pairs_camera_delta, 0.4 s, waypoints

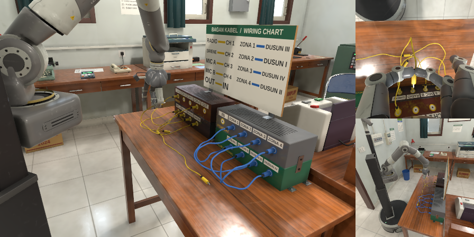R -104 -62 1109, -7 89 45, -36 -44 82, 0, tips 0 -13 157, 30 95 176, 0 9 160, -30 94 176. Base. Camera 494, 0 -93 -37

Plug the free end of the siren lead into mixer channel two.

position x=+50 y=-29 z=+82 rotation rx=+0.0 ry=-6.3 rz=+0.4 thumb thumb_x=+0 thumb_y=+7 thumb_z=-4 index index_x=+0 index_y=+0 index_z=+0 middle middle_x=+0 middle_y=-13 middle_z=-8 ring ring_x=+0 ring_y=+0 ring_z=+0 | base forward=+0 left=+0 turn_left=+0.0
